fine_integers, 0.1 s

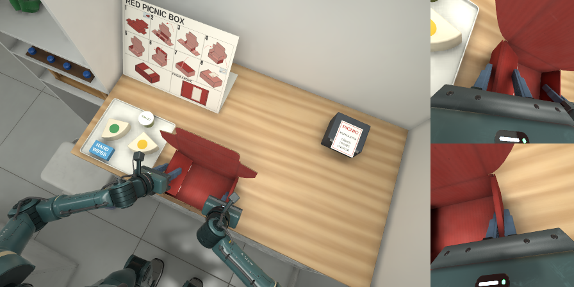R 472 -124 31, 64 -2 -77, 0 -100 2, 9. L 472 86 64, 67 -24 -70, 1 -94 33, 44. Base. Camera 317 -143 967, 31 14 -94, 41 -91 0
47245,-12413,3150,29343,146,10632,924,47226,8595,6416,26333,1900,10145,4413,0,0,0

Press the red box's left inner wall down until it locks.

47300,-12488,2656,29204,178,10512,541,47267,8877,5513,27560,1258,10559,3796,5,12,-1
